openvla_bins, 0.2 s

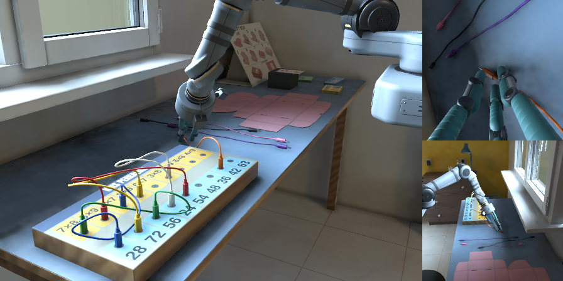R -75 -17 1210, -20 51 84, 94 34 2, 24. Camera 430, 0 -94 -35

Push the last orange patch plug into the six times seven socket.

127 129 130 128 128 128 1
